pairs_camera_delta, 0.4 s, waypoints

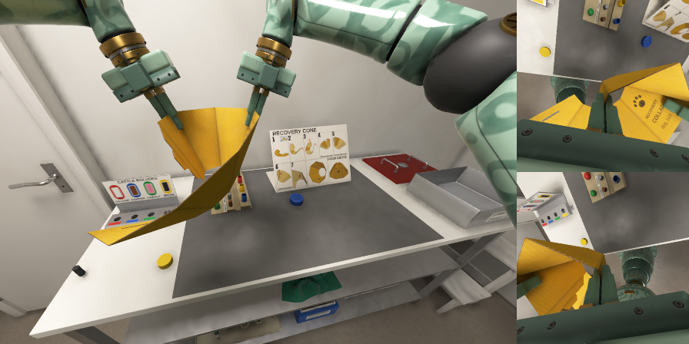R -17 -117 397, -33 84 43, 94 24 26, 1. L -177 -102 369, 34 77 54, 91 -42 1, 1. Base. Camera 550, 0 -84 -55

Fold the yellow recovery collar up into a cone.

R: position x=+42 y=+17 z=-7 rotation rx=+15.1 ry=-31.5 rz=+0.7 grip=+29 | L: position x=+22 y=+7 z=-36 rotation rx=+14.9 ry=+13.2 rz=+14.4 grip=-1
